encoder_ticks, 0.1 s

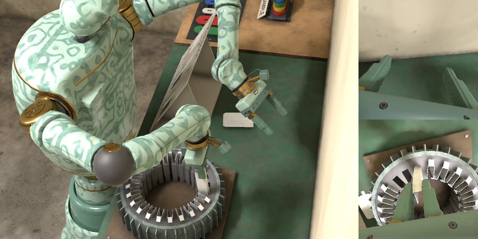R joints 116 28 -114 112 -108 82 -131, 441 -100 188, 9 1 -100, 13 -99 1, 14. L joints 116 34 -126 114 49 -60 115, 589 128 215, 78 -16 -61, -20 -98 1, 82. Torso joints 340. Base. Camera 824 -1024 1448, -30 63 -72, 93 37 -6
3368,2365,753,3320,820,2982,562,14,3372,2436,617,3341,2608,1369,3359,82,340,0,0,2048

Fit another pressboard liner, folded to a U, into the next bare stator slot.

3354,2348,754,3254,874,3002,484,11,3372,2436,618,3342,2607,1368,3360,82,340,0,0,2048
